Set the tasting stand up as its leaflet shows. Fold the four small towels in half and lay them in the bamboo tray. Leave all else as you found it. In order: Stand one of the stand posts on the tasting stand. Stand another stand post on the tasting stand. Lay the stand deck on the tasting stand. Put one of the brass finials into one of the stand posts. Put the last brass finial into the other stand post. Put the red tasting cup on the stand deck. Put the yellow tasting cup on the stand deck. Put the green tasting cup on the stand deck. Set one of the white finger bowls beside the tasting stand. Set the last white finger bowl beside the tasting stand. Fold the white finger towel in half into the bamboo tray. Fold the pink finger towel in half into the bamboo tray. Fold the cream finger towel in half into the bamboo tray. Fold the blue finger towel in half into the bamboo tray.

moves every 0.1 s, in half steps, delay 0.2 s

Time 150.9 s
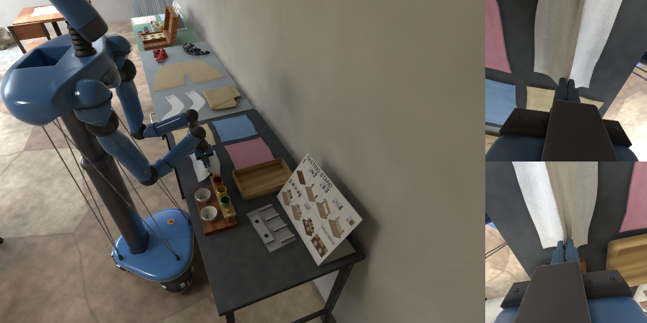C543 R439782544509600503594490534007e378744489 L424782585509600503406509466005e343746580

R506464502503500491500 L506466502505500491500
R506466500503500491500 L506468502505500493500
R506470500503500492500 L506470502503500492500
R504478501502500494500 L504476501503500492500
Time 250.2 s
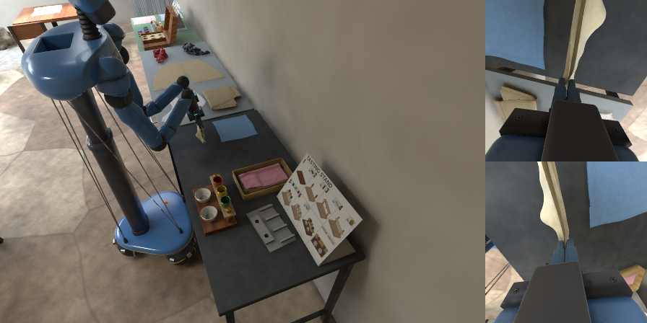C543 R427768618519598507594479527005e378740549 L415768659520598506406521473007e337746627

R538486518505510498500 L554486522501510498500
R538484518505512498500 L554486522501510498500
R538486518503512499500 L554486522501512498500
R537488520503510499500 L554486522501512498500
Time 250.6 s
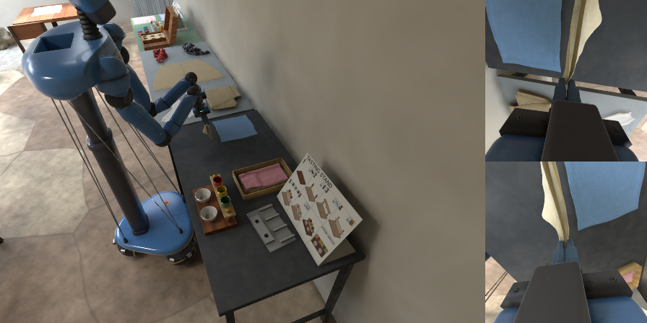C543 R436765622521597509596478519005e383737555 L427765664521598504404522481007e349743633

R537486520505510498500 L556486522501512496500
R538486518505512498500 L556486522501512496500
R538486518503510499500 L554486522501510498500
R538486518503510499500 L552486521501510498500
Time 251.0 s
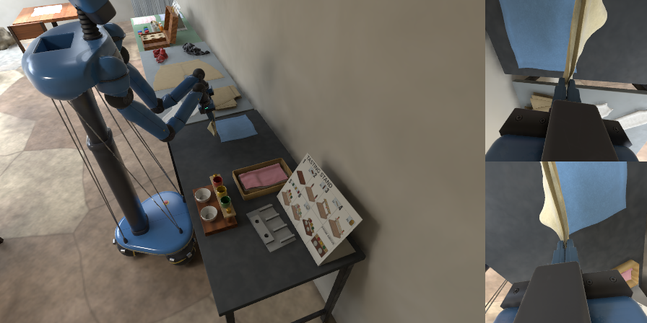C543 R444762627523597509597476510005e388734560 L440762669523597502403523490007e360739638

R536486517505512498500 L552486521501512498500
R534488517505510498500 L548488520501510498500
R526490511503506499500 L536490513501508498500
R515492505500504500500 L523492508501506498500
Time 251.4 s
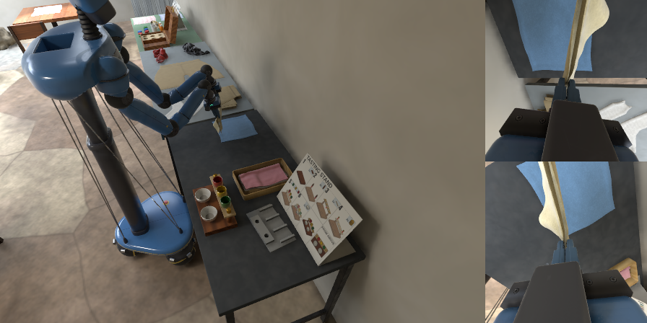C543 R452759631524596510597475502005e393729564 L451760674524597500403524497007e370734643

R506496502500504500500 L511496506
hold
L498498499
hold
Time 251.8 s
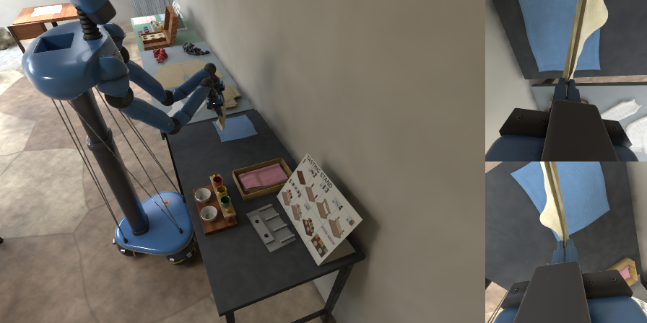C543 R455759632524596510597476500005e395728566 L455759675524597499403524500007e373732644

hold
B500500499
B502498492
B505496481
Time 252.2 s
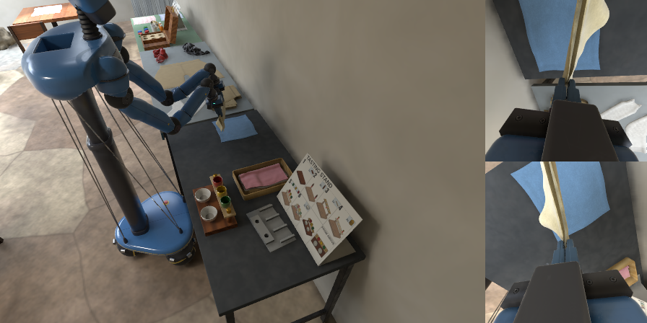C543 R455759632524596510597475500005e395728565 L455759675525597500403525500007e373732644

B508494470
B510491459
B513489449
B515487440
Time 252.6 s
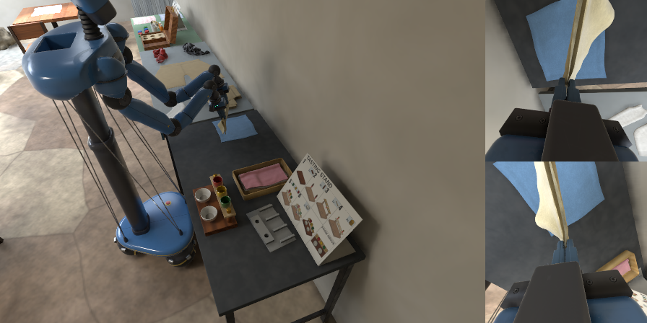C543 R463758619525596507596475491005e398728558 L467759662525597497403525508007e383732638

B516486433
B517484429
B518484427
B518483425
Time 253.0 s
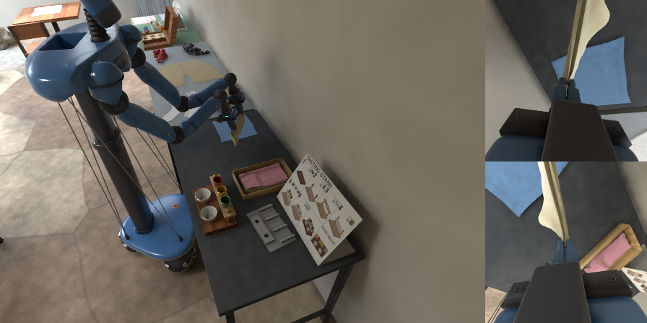C543 R480759586526596502593476472005e404728539 L493759627523597492407525528007e405732621

B518484425
B518485428
R498498499 B516486433
B515486439
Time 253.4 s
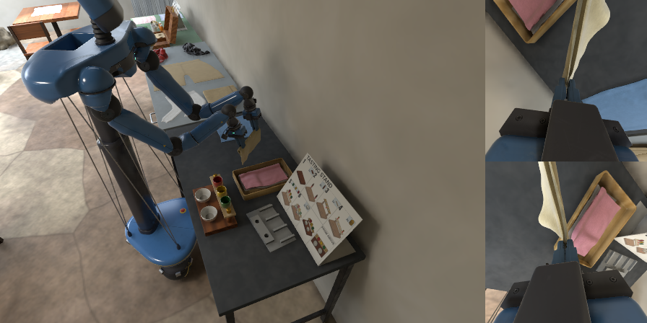C543 R490759545526597497584476451005e405728517 L512759582521597488416524548007e426732596

B513488447
B511491457
B508494468
B505496478
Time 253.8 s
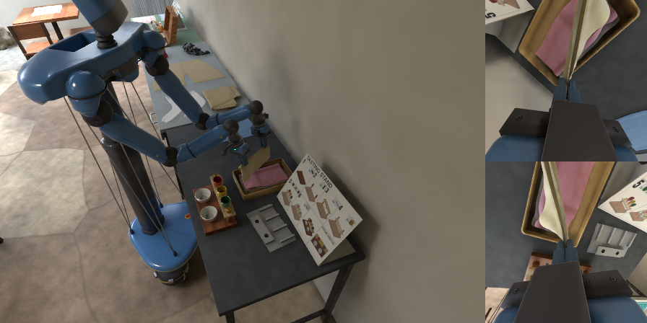C543 R492759514525597492575476438005e403728501 L519759547519597484425524562007e436732576

B502498490
hold
hold
hold
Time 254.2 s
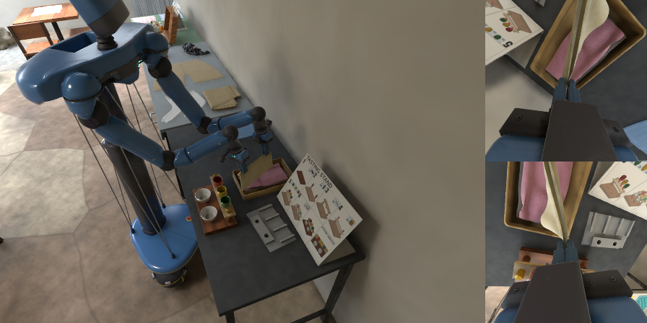C543 R491759507525596491572476435005e402728498 L520759539518597484428524565007e438732571

hold
hold
hold
hold
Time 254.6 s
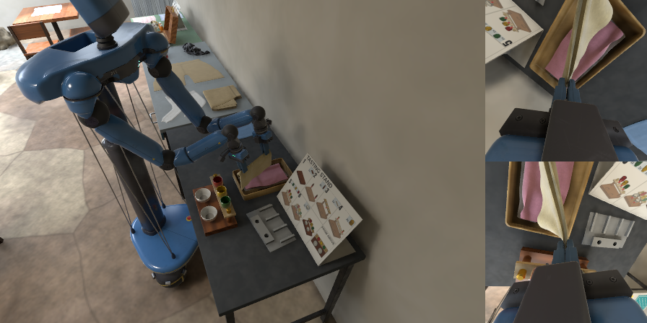C543 R491759507525596491572475435005e402728498 L520759539518597483428525565007e438732571

hold
hold
hold
hold
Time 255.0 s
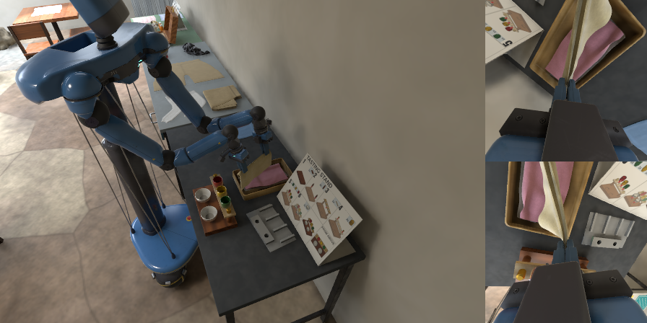C543 R491759508525596491572475435005e402728498 L520759540518597483428525565007e438732571

hold
hold
R502500501500504500500 L505500498500504500500
R506500502501508498500 L512500491500508500500
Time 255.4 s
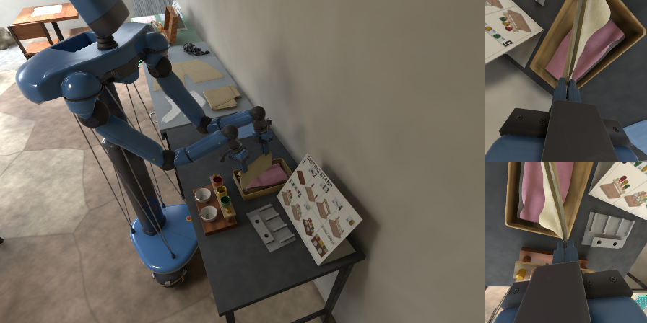C543 R491759507525596491572475435005e402728498 L520759539518597483428525565007e438732571

R511500504501514498500 L523500485500514500500
R516500504501518496500 L531498479498520499500
R518500504499520496500 L534498476499522497500
R518500504499522496500 L537500475499522497500
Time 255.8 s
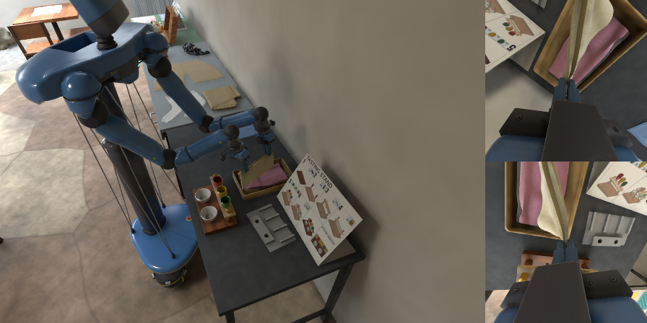C543 R493759508525596489565475429005e404726499 L524759536516597481435525571007e443729570

R516498504501524496500 L537500475498524499500
R516500504502522494500 L534498476498524499500
R518500504502522494500 L534498476499522497500
R518498504501522496500 L536500477499522497500
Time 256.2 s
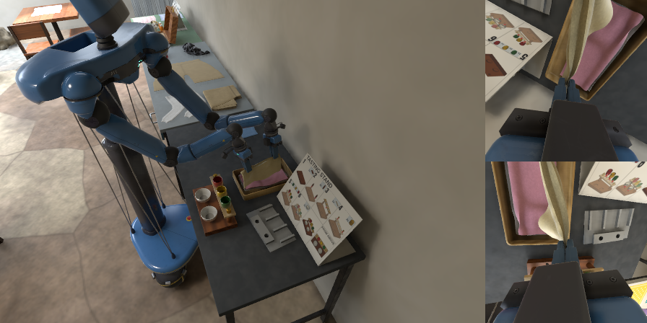C543 R497759509526595485551473419005e407724500 L533759531513597477448526582007e451722567

R516500504499522496500 L534500476499522497500
R516504502499520496500 L532502478499522497500
R511508498501514496500 L527508480499516497500
R508514495501510498500 L519512483498510499500
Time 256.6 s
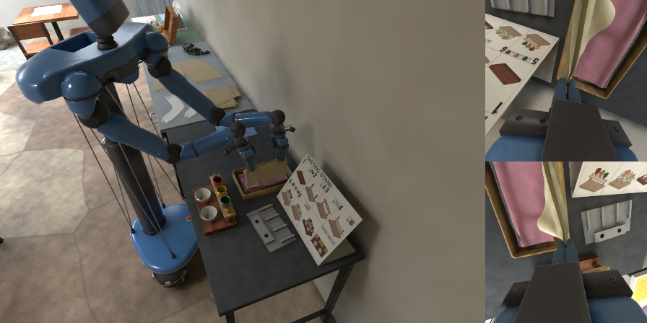C543 R501760509526595481537472411005e410721502 L540760526510596475463527589007e459713564

R505516491 L509514486
R502514490 L504514489
R498510493 L502510494501500498500
R499504497 L501504498
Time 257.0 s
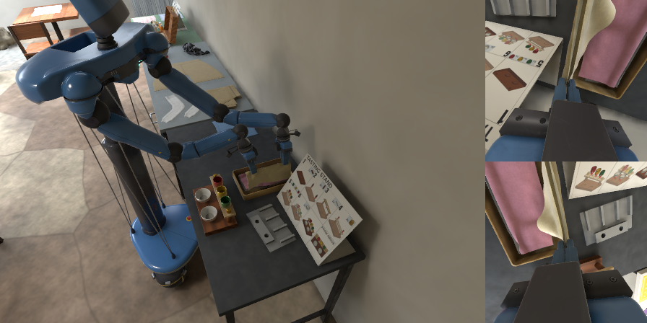C543 R503763508526594480533472410005e411720502 L543763522509596474467528590007e462708563

L500500500
hold
R498500499
hold
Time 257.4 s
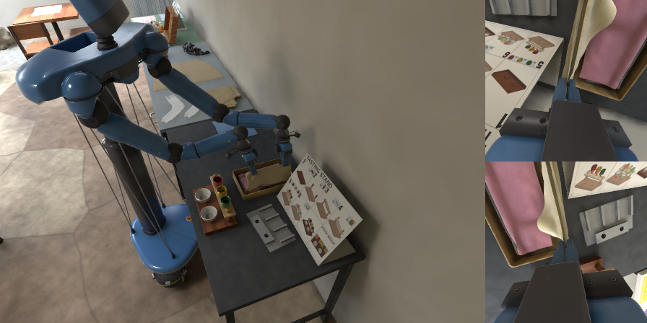C543 R503764508526594480533472410005e411720501 L543764522509596474467528590007e462708562

hold
hold
hold
hold
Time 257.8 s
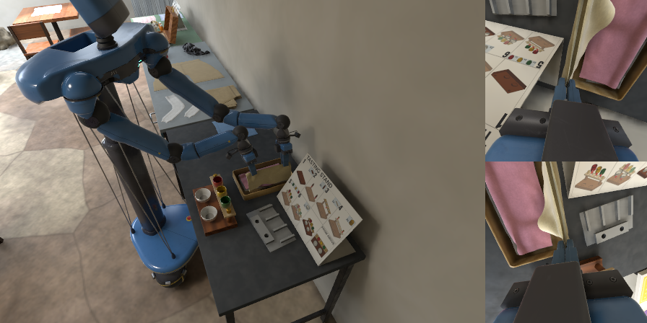C543 R503764508526594480533472410005e410720501 L543764522509596474467528590007e462708562

hold
hold
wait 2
R498498499499502504500
R498498499497504508500
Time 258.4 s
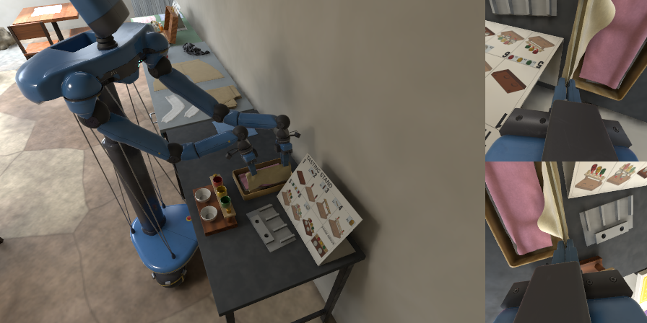C543 R503764508526594480533472410005e410720501 L543764522509596474467528590007e462708563

R498498499495506513500 L502498501
R498498499493506519500 L502496501
R498496499492506521500
R497496501494508521500 L502496501
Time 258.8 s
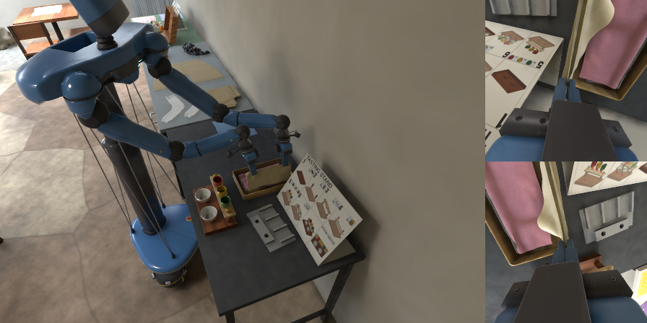C543 R503764507518596477532472410005e416714503 L543763522509596474467528590007e462708562

R497498501495506519500
R497496501495504515500
R496498501497504508500
R496498499499502504500
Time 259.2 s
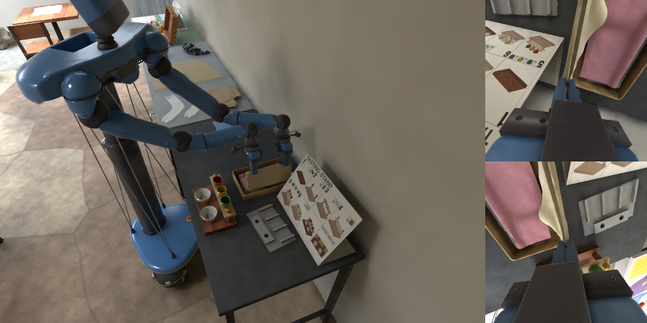C543 R503763507503596472533473410005e424702505 L544763522509596474467528590007e462708562

R496500499
hold
hold
hold
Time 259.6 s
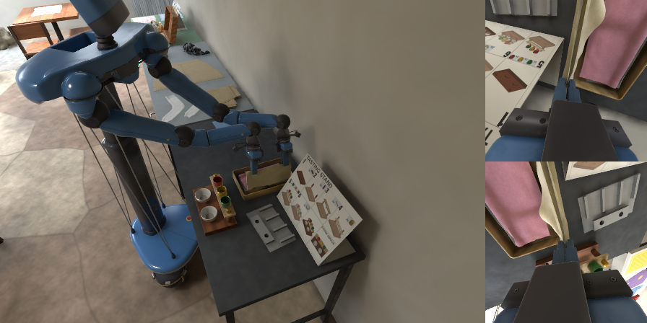C543 R503763507500596471533472410005e425701506 L543763522509596474467528590007e462708562

hold
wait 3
R497504501 L501500503
R497508503 L501504504
R496512505 L500512506
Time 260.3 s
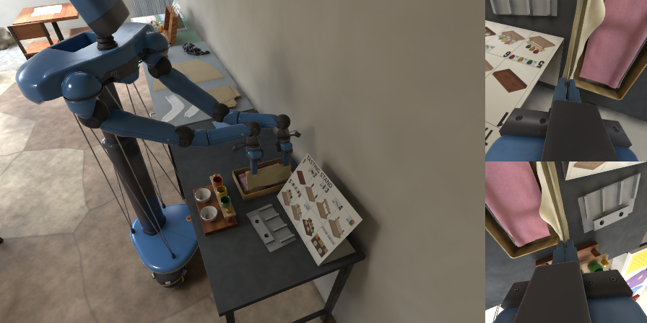C543 R503763507500596471533472410005e425700506 L543763522509596474467528590007e462708563

R495518507 L499516508
R495520509 L498518510
R493518512501500498500 L498518512
R491518518 L496516518
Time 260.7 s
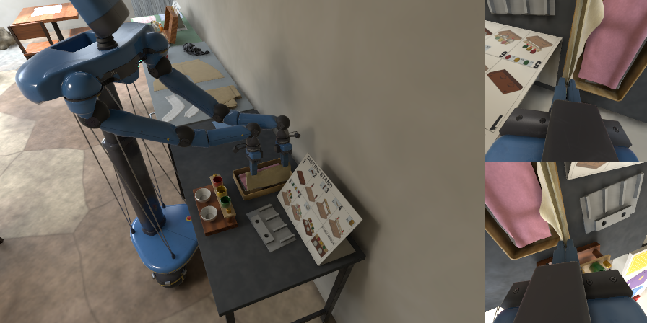C543 R502766509500596471533472410005e425700507 L543766523509596474467528590007e462709563

R490518522501500496500 L494514521
R489518524501500496500 L493516525
R489518526501500496500 L494516528
R490518526501498496500 L494516528
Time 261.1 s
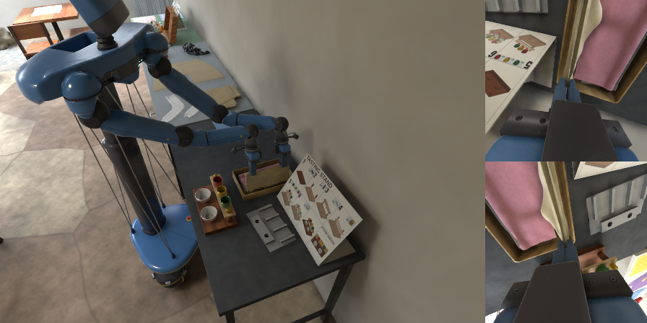C543 R501770513503596471532472410005e423703508 L542770527509596474467528590007e459712566

R491520524502498494500 L493516525
R489520524502500494500 L495518526
R489522524502500494500 L493520525
R492522523502498494500 L494518523
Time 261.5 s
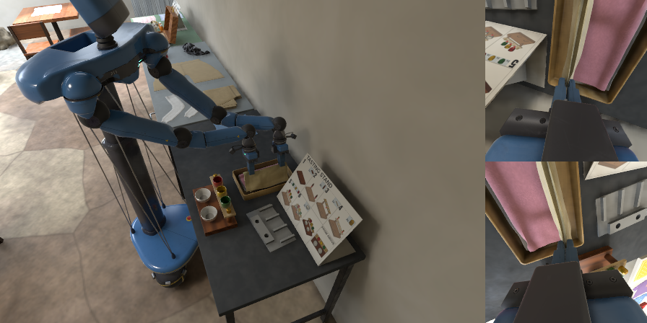C543 R499774518507596473532472410005e419707510 L540774533509596474467528590007e457716569

R490522522504498495500 L496520522
R489522524504498495500 L496520524
R492522523502500494500 L494520523
R490522522502500494500 L494520523
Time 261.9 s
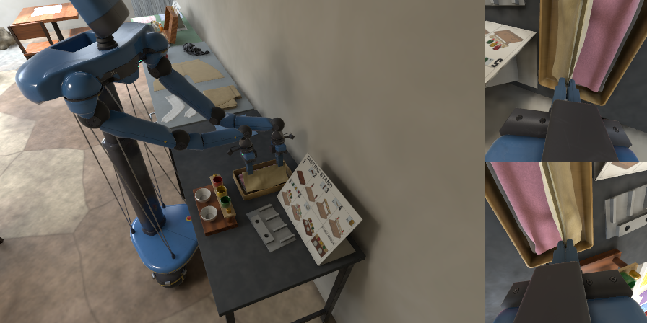C543 R498779523511596475533473410005e416711512 L538779538509596474467528590007e455719571

R490522522502498494500 L494520521
R492520521502498494500 L495518519
R491520518502500494500 L495518519
R491520518502500494500 L495518519
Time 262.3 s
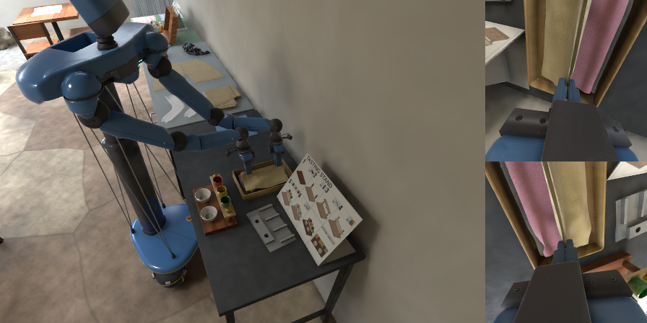C543 R496783528515596476533472410005e414713513 L537783542509596474467528590007e453721574

R493520519501498496500 L495516519
R493518519501498496500 L496514518
R493516519502500494500 L496514518
R494514517502500494500 L496514518
